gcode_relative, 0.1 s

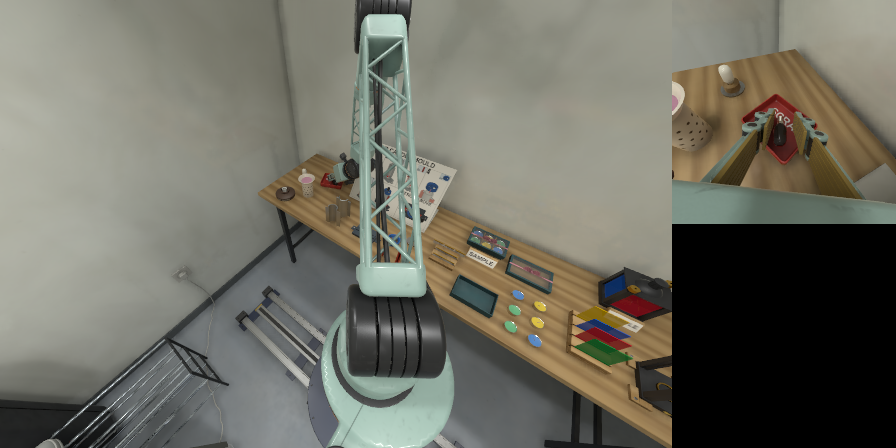R 654 -658 822, 66 -33 -67, -49 -87 -6, 38. Camera 28 148 1586, 40 -52 -75, -79 -61 0

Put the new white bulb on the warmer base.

G91 G1 X0.1 Y0.1 Z0.0
